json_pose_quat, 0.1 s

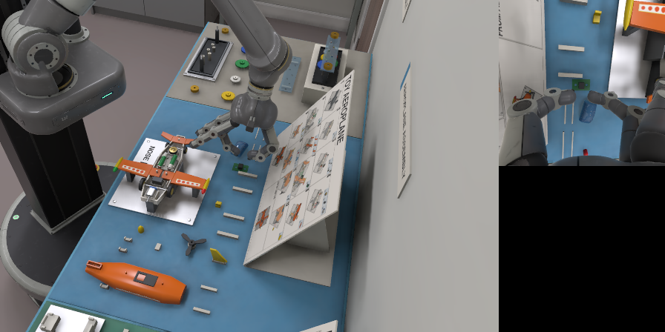R 516 235 41, 4 -27 -96, -87 -48 10, 18, tips 0 -22 158, 30 124 157, 0 20 161, -30 125 157. Base. Camera 1006 -385 887, -40 53 -75, 75 66 7
{"arm": {"position": [0.516, 0.235, 0.041], "rotation": [0.108, 0.854, -0.501, 0.087], "gripper": 0.018, "thumb": [0.000, -0.022, 0.158], "index": [0.030, 0.124, 0.157], "middle": [0.000, 0.020, 0.161], "ring": [-0.030, 0.125, 0.157]}, "base": [0.000, 0.000, 0.000]}

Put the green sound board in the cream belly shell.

{"arm": {"position": [0.515, 0.231, 0.026], "rotation": [0.109, 0.855, -0.500, 0.087], "index": [0.030, 0.124, 0.158], "ring": [-0.030, 0.124, 0.158]}}
